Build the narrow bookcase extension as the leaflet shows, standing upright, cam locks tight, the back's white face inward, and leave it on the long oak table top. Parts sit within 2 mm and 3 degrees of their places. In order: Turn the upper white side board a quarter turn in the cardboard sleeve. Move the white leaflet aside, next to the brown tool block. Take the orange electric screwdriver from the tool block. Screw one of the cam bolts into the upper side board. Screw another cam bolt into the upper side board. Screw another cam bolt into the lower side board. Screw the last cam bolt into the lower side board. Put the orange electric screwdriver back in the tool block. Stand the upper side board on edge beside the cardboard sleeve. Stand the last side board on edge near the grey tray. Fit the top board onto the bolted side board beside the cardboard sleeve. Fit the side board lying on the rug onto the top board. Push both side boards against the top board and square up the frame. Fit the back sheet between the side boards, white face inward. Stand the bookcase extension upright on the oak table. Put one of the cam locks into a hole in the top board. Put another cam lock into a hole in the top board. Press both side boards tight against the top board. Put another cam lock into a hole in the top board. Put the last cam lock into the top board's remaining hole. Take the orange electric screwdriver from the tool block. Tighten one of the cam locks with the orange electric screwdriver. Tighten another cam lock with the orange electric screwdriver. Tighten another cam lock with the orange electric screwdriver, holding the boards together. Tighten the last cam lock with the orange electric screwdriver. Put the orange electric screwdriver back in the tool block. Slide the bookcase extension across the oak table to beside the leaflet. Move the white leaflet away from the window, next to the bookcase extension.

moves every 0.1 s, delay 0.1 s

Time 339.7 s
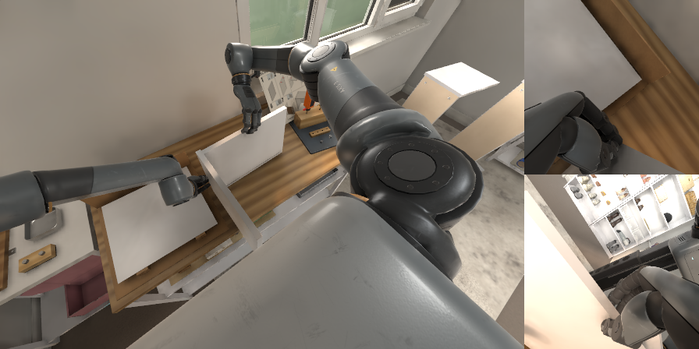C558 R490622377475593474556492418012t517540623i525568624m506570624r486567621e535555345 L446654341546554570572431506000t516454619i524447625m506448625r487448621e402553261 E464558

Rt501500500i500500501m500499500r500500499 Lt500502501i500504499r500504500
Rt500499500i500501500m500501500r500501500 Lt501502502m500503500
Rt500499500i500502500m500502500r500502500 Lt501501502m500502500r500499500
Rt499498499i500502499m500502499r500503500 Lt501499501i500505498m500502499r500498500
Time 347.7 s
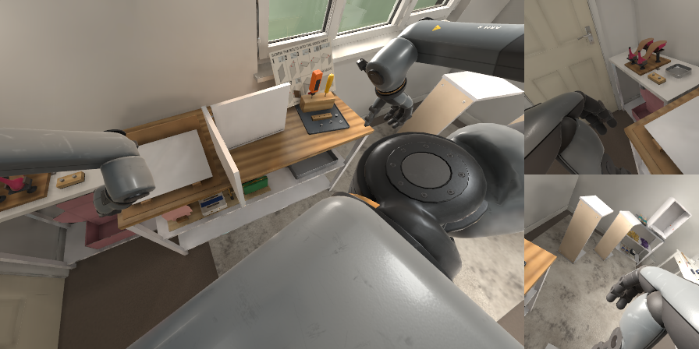C558 R598604366499600501598500522060t517508624i527584625m506585625r484585621e608528286 L407620307489593536595499532060t517492624i527415625m506415625r484415621e401515252 E464558

B486500518
L502499496 B478499526
R501498495 L502498494 B471499533
R500499496501500500500 B465499538
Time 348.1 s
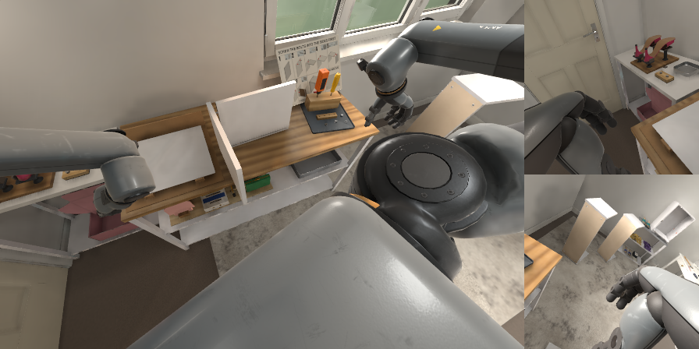C558 R598605366500600500598500522060t517508624i527584625m506585625r484585621e609527283 L408621306489593535595499532060t517492624i527415625m506415625r484415621e402515249 E464558

B460498543
B455498550
R500502501 L500501499 B450497555
B445497560
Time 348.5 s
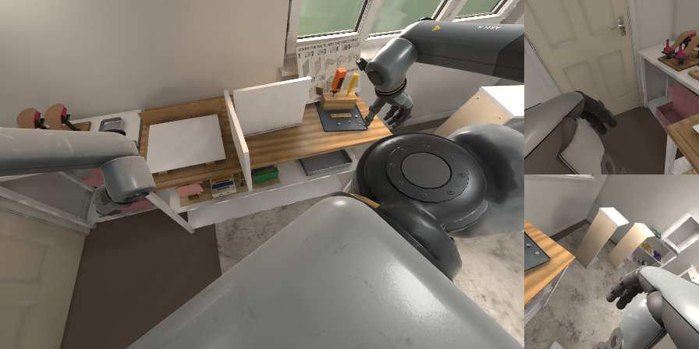C558 R598605366500600500598500522060t517508624i527584625m506585625r484585621e609527284 L408621306489593535595499532060t517492624i527415625m506415625r484415621e402515250 E464558

B440496565
R501500498 B437496568
B434495572
L501500500500499500500 B432495575
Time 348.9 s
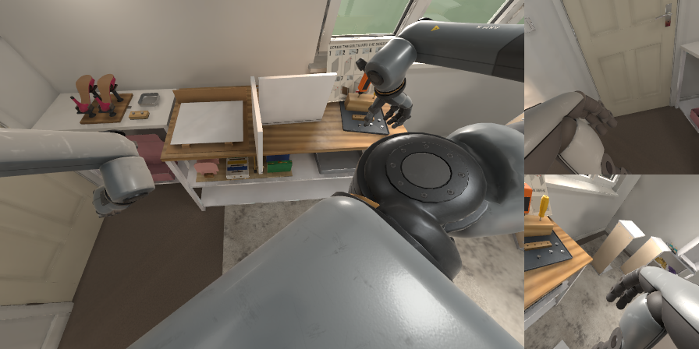C558 R598605366500600501598500522060t517508624i527584625m506585625r484585621e609527285 L408621306489593535595499532060t517492624i527415625m506415625r484415621e402515250 E464558

B430495576
B428495576
B428494578
B428494580
